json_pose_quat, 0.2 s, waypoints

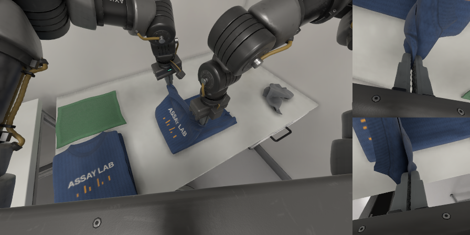R 373 -129 960, 5 -2 -100, 36 -93 3, 2. L 602 -16 956, 26 -7 -96, -34 93 -16, 5. Base. Head -5 55. Camera 122 -7 1352, 57 -5 -82, -9 -100 0
{"right": {"position": [0.373, -0.129, 0.960], "rotation": [0.012, 0.983, 0.184, 0.021], "gripper": 0.002}, "left": {"position": [0.602, -0.016, 0.956], "rotation": [0.125, -0.183, 0.973, -0.058], "gripper": 0.005}, "base": [0.000, 0.000, 0.000], "head": [-0.086, 0.961]}

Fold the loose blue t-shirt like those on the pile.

{"right": {"position": [0.376, -0.121, 0.960], "rotation": [0.012, 0.980, 0.197, 0.021], "gripper": 0.000}, "left": {"position": [0.602, -0.003, 0.956], "rotation": [0.126, -0.196, 0.971, -0.057], "gripper": 0.007}, "base": [0.000, 0.000, -0.021], "head": [-0.084, 0.960]}
